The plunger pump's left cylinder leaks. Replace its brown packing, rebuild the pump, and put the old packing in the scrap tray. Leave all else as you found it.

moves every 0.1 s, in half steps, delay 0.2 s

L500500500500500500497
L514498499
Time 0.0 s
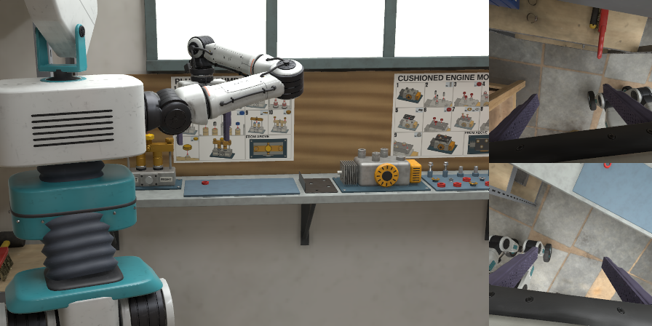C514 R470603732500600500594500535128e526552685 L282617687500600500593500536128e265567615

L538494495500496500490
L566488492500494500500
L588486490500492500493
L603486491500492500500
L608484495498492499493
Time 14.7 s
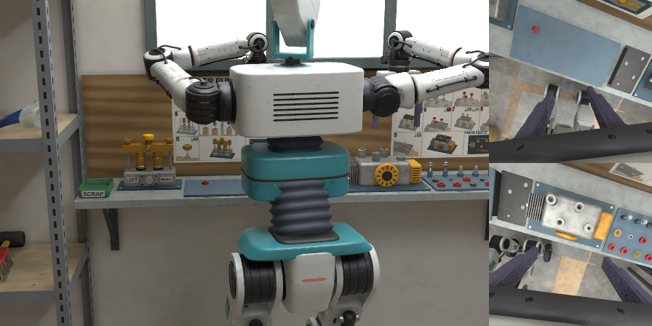C514 R619603784500600500598500519128e666553728 L506603775501600500586500552065e435551755

L391498522e434488438
L393498524e443494440
L393498524
L391498522
L391498522
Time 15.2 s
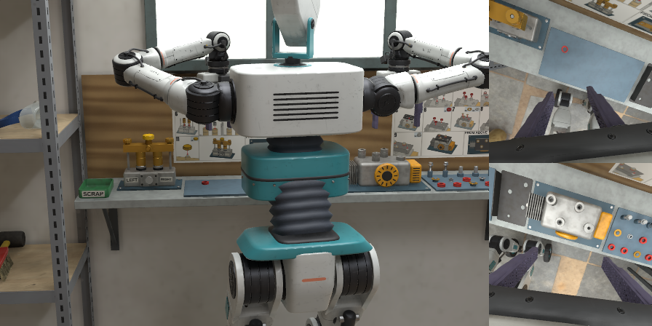C514 R619603784500600500598500519128e666553728 L477603781501600500586500552065e416551739

L391500522
L393500524
L393498524
L391498522
L391498522
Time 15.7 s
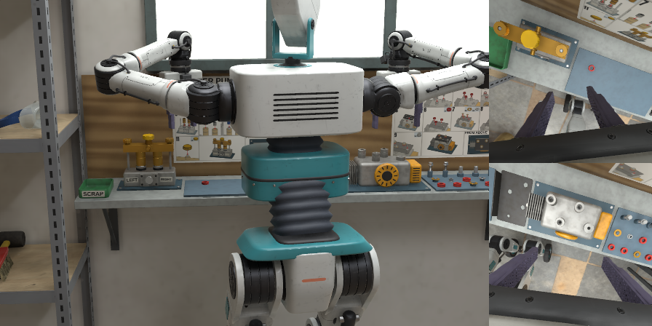C514 R619603784500600500598500519128e666553728 L447602787501600499586500552065e406556727

L393498524502500501500e493496484
L393500524
L397498522
L407500519
L429500517
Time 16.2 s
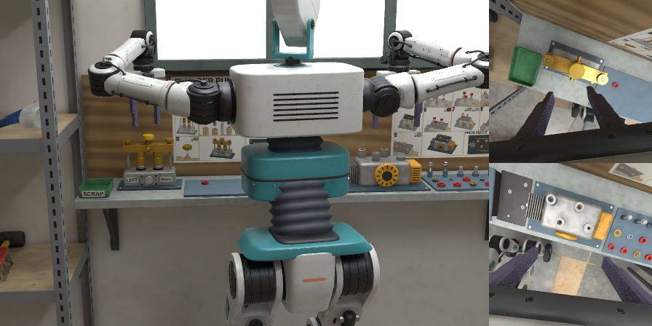C514 R619603784500600500598500519128e666552728 L417602793501600500586499552065e404556722

L453498513
L478498508
hold
hold
hold
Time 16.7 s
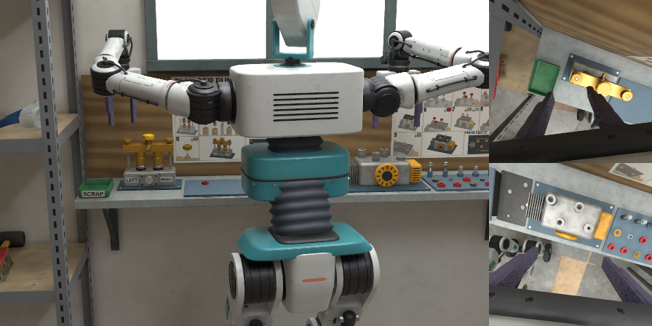C514 R619603784500600500598500519128e666552728 L400602796501600500586500552065e405556725

L504500514500500500481
L510504526500500500469
L511520527
L508538522
L504552511
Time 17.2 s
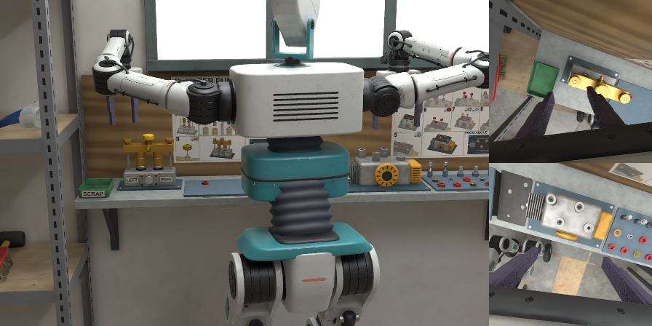C514 R619603784500600500598500519128e666552728 L401602798500600500586500552065e406556727

L500558503
L500548500
L500534500
L500522500
L500514500500502500500
